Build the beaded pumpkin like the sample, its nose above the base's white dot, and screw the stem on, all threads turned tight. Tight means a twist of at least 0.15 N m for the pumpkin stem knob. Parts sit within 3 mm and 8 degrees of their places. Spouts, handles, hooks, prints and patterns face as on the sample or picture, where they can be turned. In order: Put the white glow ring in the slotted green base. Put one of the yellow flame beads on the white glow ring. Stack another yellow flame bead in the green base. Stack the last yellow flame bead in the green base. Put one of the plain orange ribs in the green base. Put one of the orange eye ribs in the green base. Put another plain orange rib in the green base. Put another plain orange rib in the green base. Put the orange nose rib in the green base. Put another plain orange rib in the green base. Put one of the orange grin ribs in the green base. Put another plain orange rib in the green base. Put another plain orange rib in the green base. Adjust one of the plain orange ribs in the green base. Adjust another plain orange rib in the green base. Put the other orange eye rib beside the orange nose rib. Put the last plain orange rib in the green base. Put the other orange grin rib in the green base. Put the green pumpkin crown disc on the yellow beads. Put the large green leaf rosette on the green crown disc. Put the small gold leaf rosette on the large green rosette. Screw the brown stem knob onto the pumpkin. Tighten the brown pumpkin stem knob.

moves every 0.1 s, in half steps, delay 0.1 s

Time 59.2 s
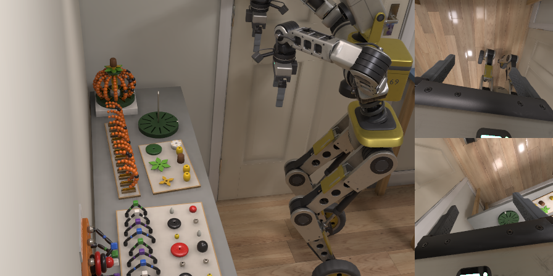C536 R554709681500600500497500400110e584666745 L567718607500600500503500600110e614658553

hold
R500496500 L500496500
R500484500e500484500 L500484500e500484500
R500468500e500468500 L500470500e500468500
R500456500e500458500 L500458500e500458500
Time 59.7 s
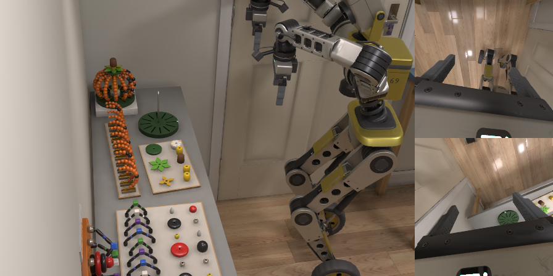C536 R554707681500600500497500400110e584665745 L567715607500600500503500600110e614656553

R500450500e501456498 L500448500e502456501
R500450500e501456498 L500448500e502456501
R500456500e500458500 L500456500e500458500
R500458500e500458500 L500460500e500458500
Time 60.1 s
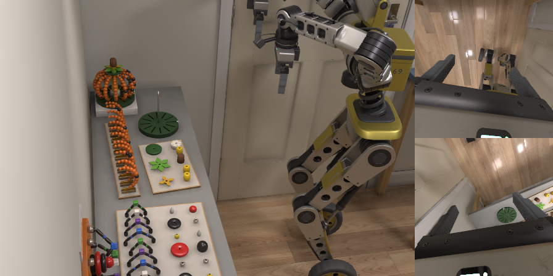C536 R554696681500600500497500400110e585655744 L567704607500600500503500600110e614647553

R500462500e500458500 L500462500e500458500
R500462500e500458500 L500460500e500458500
R500460500e500458500 L500458500e500458500
R500458500e500458500 L500458500e500458500
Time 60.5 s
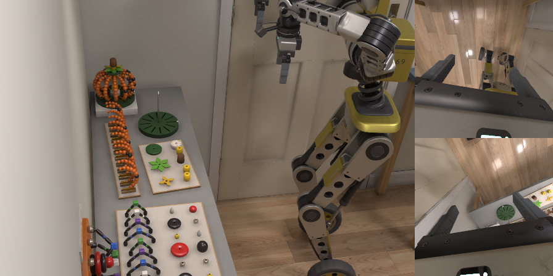C536 R554687681500600500497500400110e585646744 L567695607500600500503500600110e614638553

R500462500e499460502 L500464500e498460499
R500476500e498468504 L500476500e496466498
hold
hold
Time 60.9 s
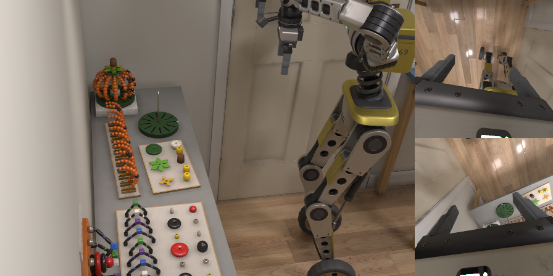C536 R554680681500600500497500400110e584638745 L567689607500600500503500600110e614629553

R500498500
hold
hold
B500500501
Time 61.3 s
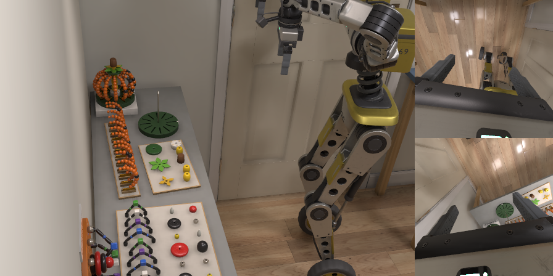C536 R554680681500600500497500400110e584637745 L567689607500600500503500600110e614629553

B501500506
B501500514
B502500525
B503500535
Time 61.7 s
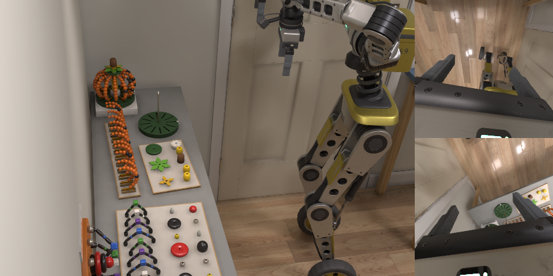C536 R553680679500600500499500400110e582637743 L568689605500600500501500600110e616629552

R499500497 L501500498 B504500544
B505500552
B505500559
B506501565
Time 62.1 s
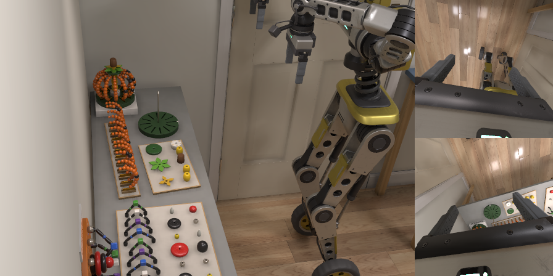C536 R549680663500600500514500401110e571637734 L575689593500600500486500599110e628629548

B506501571
R501500498 L501500498 B506500575
B507500578
B507501580
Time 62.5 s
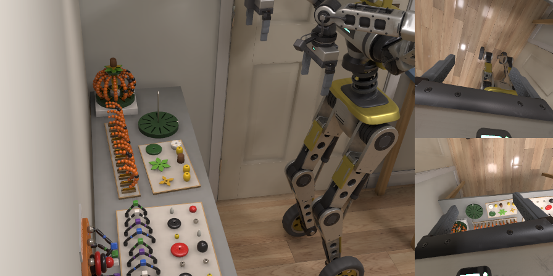C536 R549680641500600500535500406110e555637714 L589689578500600500465500594110e650629545

B507501581
B507500580
B507500578
B506501574
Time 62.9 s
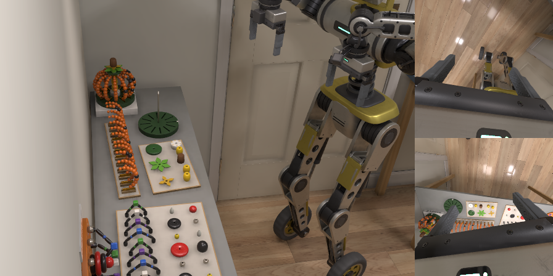C536 R554680616500600500557500418110e541637689 L608689564500600500443500582110e675629548

B506501570
B506500564
B505500558
B504500550
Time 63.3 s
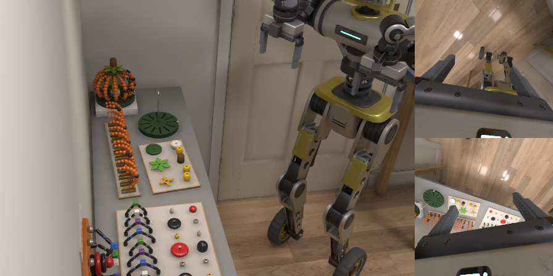C536 R562680596500600500573500431110e535637664 L626689557500600500428500569110e696629555

B504500542
B503500532
R497500501 L497500501 B502500523
B501500513
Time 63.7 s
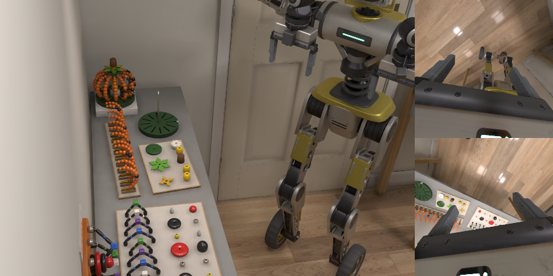C536 R569680586500600500580500440110e534637649 L637689555500600500420500560110e708629562

R498500504 L497498501 B502500505
B508500500
R498500499 B519500499
B532500500
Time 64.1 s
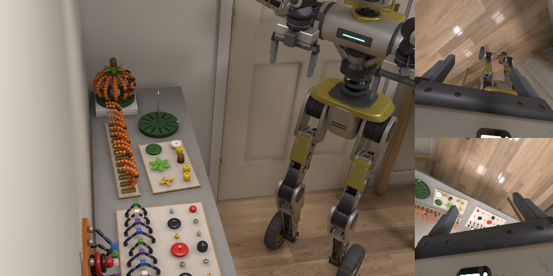C536 R569680584500600500581500441110e533637645 L637689553500600500419500559110e709629562

B542500500
B550500500
B557500501
B562500501
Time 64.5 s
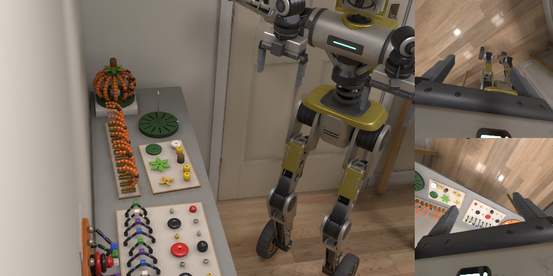C536 R557680568500600500581500441110e523637632 L625689538500600500419500559110e699629548

L499502497 B565500500
B566500500
B564500501
B561500501
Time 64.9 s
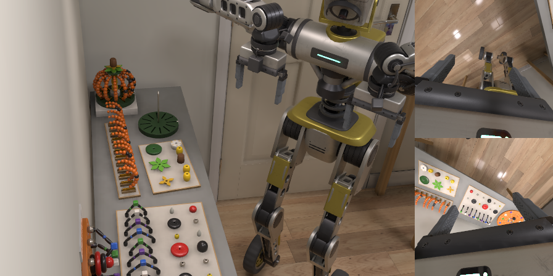C536 R540680545500600500581500441110e507637609 L609689514500600500419500559110e682629526

B555500500
B548500500
B538500500
B528500500
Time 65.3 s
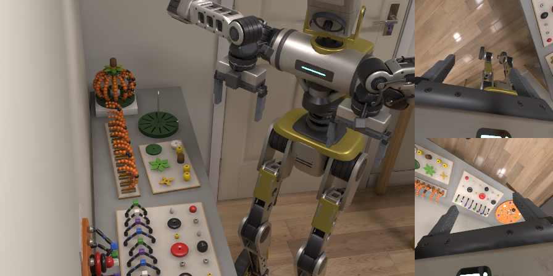C536 R527681526500600500581500442110e492637589 L595689495500600500419500559110e668629506

B517500500
hold
B501500494
B501500485
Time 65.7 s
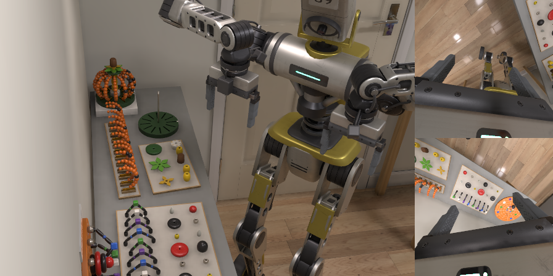C536 R523681521500600500581500441110e487637582 L591689490500600500419500559110e663629499

B502500474
B503500464
R499500502 B504500455
L499500502 B505500447
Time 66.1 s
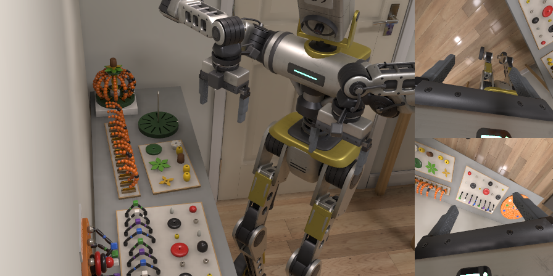C536 R517680527500600500576500435110e487637589 L582689491500600500424500566110e656629494

R497500501 L497500501 B506500439
B507500433
B507500428
B506499424
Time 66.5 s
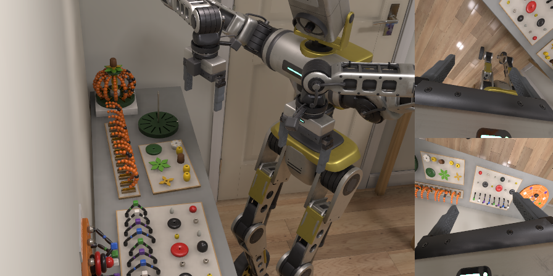C536 R504680541500600500562500421110e486638607 L561689493500600500438500579110e636629483

B506499421
B507499420
L498500499 B507500420
B507500422
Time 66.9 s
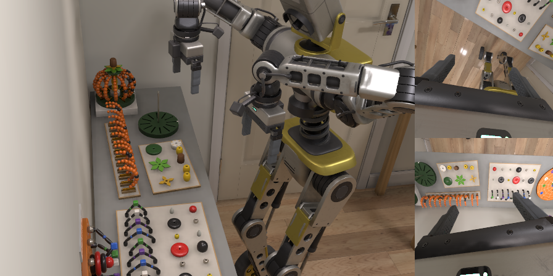C536 R493680562500600500541500409110e491638631 L537689502500600500459500591110e607629474

B506500425
B506499430
B505499435
B505500442
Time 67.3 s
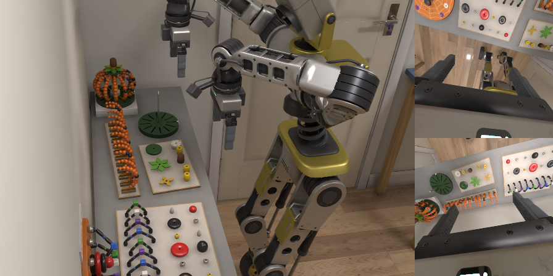C536 R487680584500600500520500402110e501638651 L516689515500600500480500598110e578629473

B504500449
L503500499 B504500458
R501500498 B503500467
L501500498 B502500477
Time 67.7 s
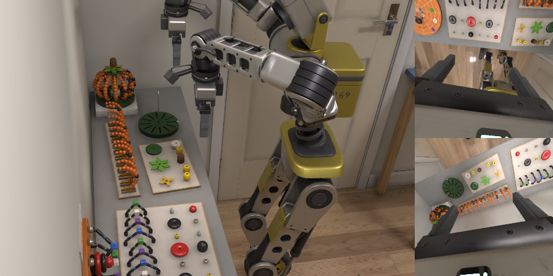C536 R486680598500600500506500400110e510638664 L505689526500600500494500600110e558629476

B501500488
R501500498
hold
hold
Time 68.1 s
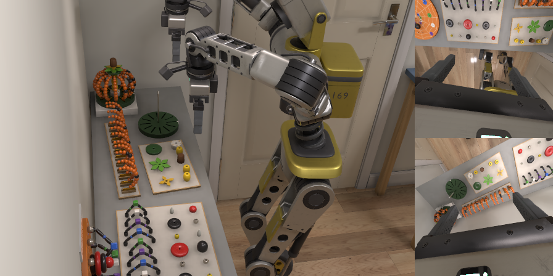C536 R486680601500600500502500400110e513638667 L503689528500600500498500600110e553629477

hold
hold
R500502500
R498508499498504499500
R494518499495510497500e492520512
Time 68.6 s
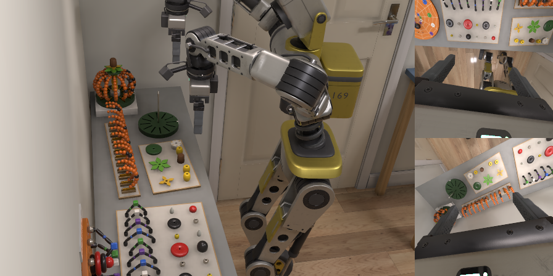C536 R486681601500600500502500400110e513638667 L503689528500600500498500600110e553629477

R490528502491514496500e487534518
R490538502487520494500e485544522
R488546503485524493500e487554527
R488554503485530491500e488562530
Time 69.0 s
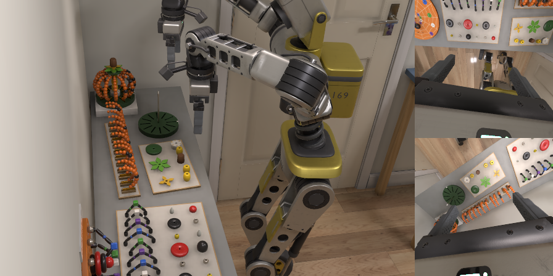C536 R484688601503600492489492401110e511644670 L503689528500600500498500600110e553629477

R487562505483536490500e490572535
R488568508484540488500e494580537
R490574511482544487500e502580538
R491576514483548485500e511586543
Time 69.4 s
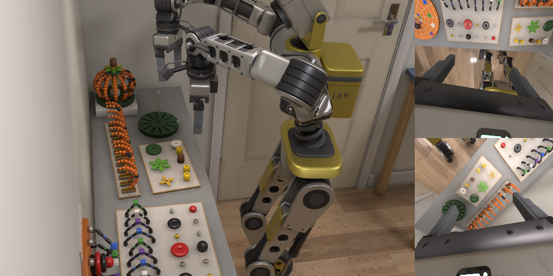C536 R481702602508597478462483409110e508659677 L503689528500600500498500600110e553629477

R494578517483550483500e519586544
R496580522486552483500e527582541
R501580527486554483500e534578540
R504578529489554482500e542572542
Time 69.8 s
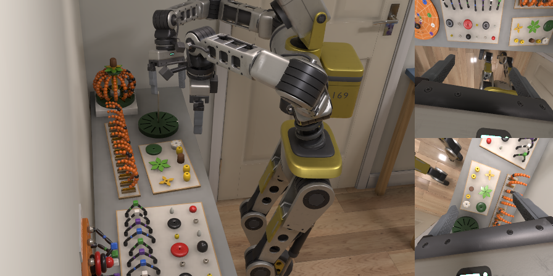C536 R480719607508593464428480433110e512677686 L503689528500600500498500600110e553629476

R507574532491552482500e545564536
R509570533494550484500e547554533
R513564535496546485500e549546532
R515558534498542486500e545538526
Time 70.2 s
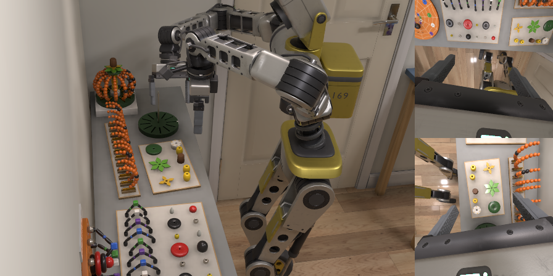C536 R482735613504590456406488467110e522692694 L503689528500600500498500600110e553629477

R514552531498538486500e541530521
R513542528499532488500e537522519
R512534526500526491500e534516518
R511526518501520494500e525512512
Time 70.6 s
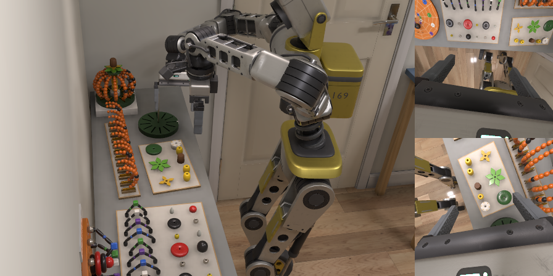C536 R485745620500589454400497494110e531698700 L503689528500600500498500600110e553629477

R508518512502512496500
R504510506501506498500
hold
hold
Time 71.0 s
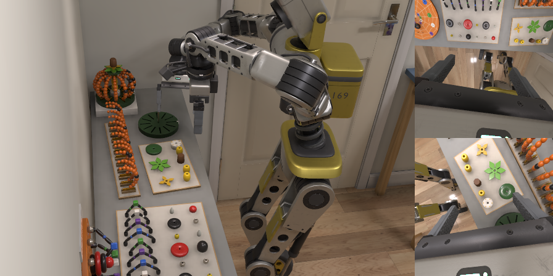C536 R486748622499589454400500502110e535700702 L503689528500600500498500600110e553629477

R500502500
R500512500
R500526500
R500552500498500499500
R500574500498500499460
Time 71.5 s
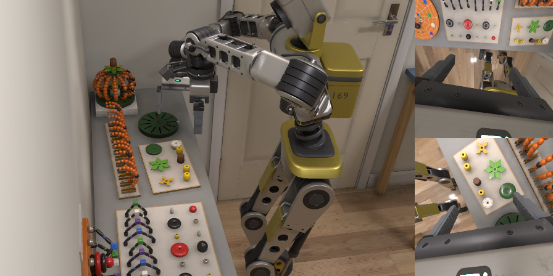C536 R486751623499589454400500502110e535701701 L503689528500600500498500600110e553629477

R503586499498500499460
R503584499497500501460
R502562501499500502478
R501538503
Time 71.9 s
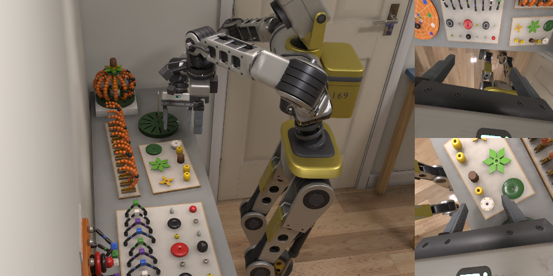C536 R486766622500588453400501502069e537707699 L503689528500600500498500600110e553629477

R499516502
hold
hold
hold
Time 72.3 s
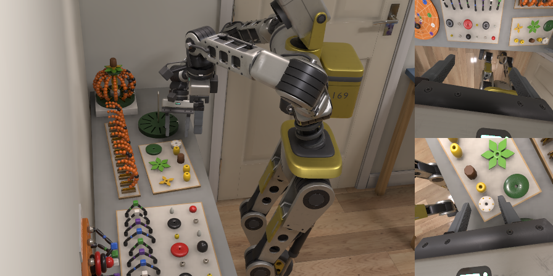C536 R487774623499588453400500502056e537709698 L503689528500600500498500600110e553629477

R498510499
R498522499
R498536499
R498544499
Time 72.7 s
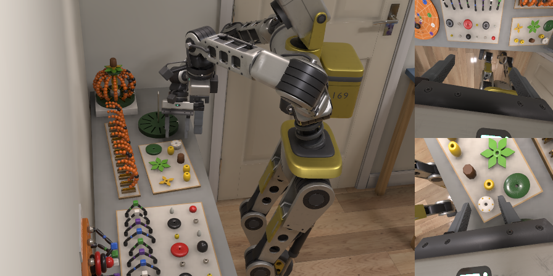C536 R486776622499588453400500502056e537710698 L503689528500600500498500600110e553629477

R500540500
R500528500
R499514502
R500504500
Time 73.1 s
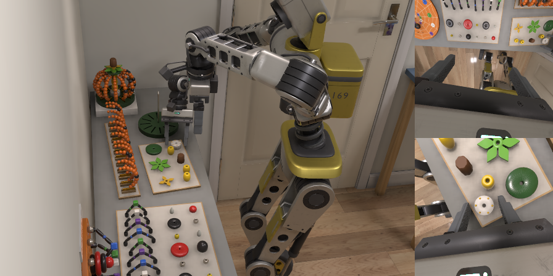C536 R486784622499588453400500502056e537713695 L503689528500600500498500600110e553629477

hold
R500500500500500500460
R500500500500500500460
R500500500500500500460
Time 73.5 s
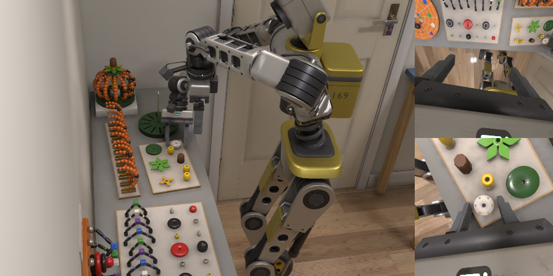C536 R486784622499588453400500502038e537714695 L503689528500600500498500600110e553629477

R500500500500500500490
R500500500500500500490
R500500500500500500490
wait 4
R500488500
R500472500
R495450506
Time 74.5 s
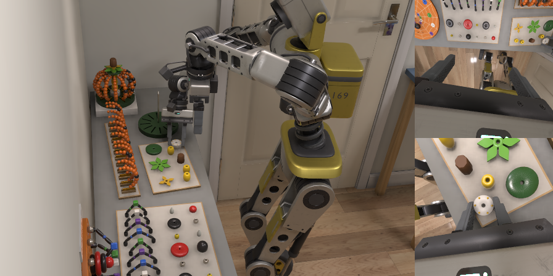C536 R486783622499588453400500502036e537713696 L503689528500600500498500600110e553629477

R489434519
R481416535500502500500
R474406552500506500500
R467404562501508498500
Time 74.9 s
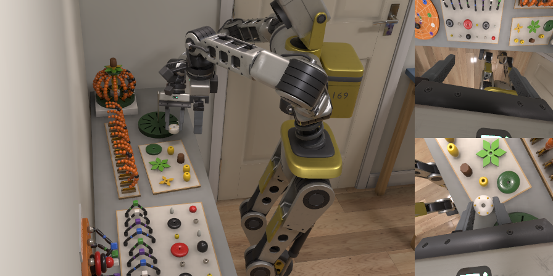C536 R483767628498588453400499503036e537707700 L503689528500600500498500600110e553629477

R464406567499508497500
R462414573498508499500
R458428575500506500500
R460454572500504500500
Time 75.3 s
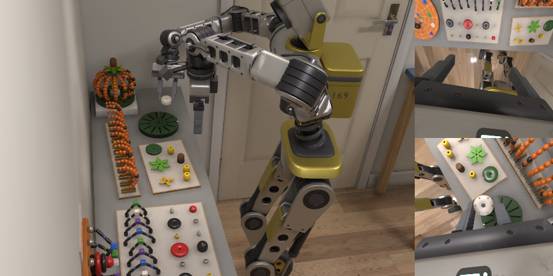C536 R475747643496588453400500510036e539697705 L503689528500600500498500600110e553629477

R464478563500504500500
R475500544
R485512524
R493512510
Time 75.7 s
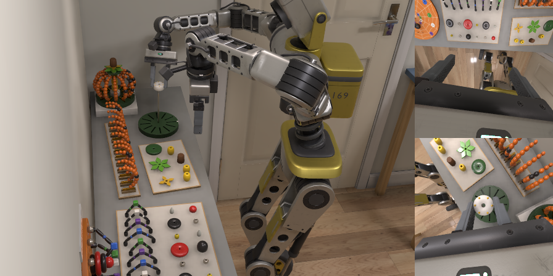C536 R468743654495588453401500512036e539695706 L503689528500600500498500600110e553629477

hold
hold
hold
R500506500
R499512502
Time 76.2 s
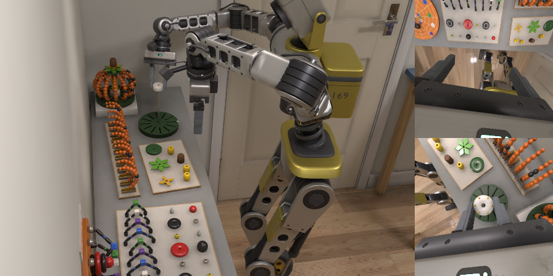C536 R468745655495588453401500512036e539695705 L503689528500600500498500600110e553629477

R500518500
R500524500
R500538500
R500554500
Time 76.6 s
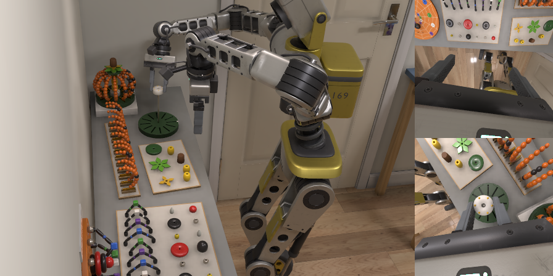C536 R467749656495588453401500512036e539696705 L503689528500600500498500600110e553629477

R500572500
R500580500
R500584500
R500582500
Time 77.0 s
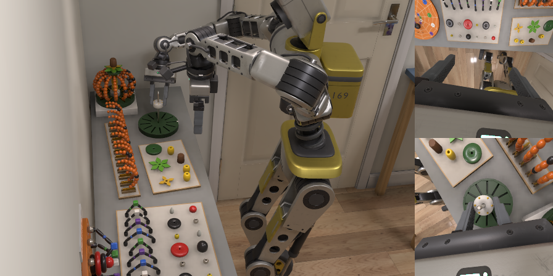C536 R468765656495588453401501511036e538702703 L503689528500600500498500600110e553629477

R502572501
R502558501
R500540500
R500526500
